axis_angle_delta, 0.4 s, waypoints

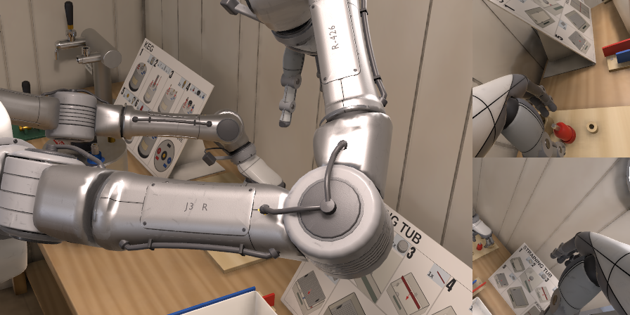R 499 -333 539, 0 0 -100, 100 0 0, 104, tips 9 -10 133, 25 112 135, 7 113 135, -11 113 131. L 747 -36 76, 0 0 -100, -27 96 0, 51, tips 13 -17 134, 26 -84 135, 6 -84 136, -11 -43 71. Base. Camera -288 -939 980, 63 61 -48, 70 -71 3

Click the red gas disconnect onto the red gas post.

right position: 0.1 -0.1 0.0
left position: 0.1 0.0 -3.3; rotation: 0.10 -0.06 0.99 0.9; gripper: 2.0; thumb: 0.3 -1.6 0.0; index: 0.0 1.7 0.0; middle: 0.0 1.7 0.0; ring: 0.0 0.0 -0.1
base: 0.1 0.1 0.0
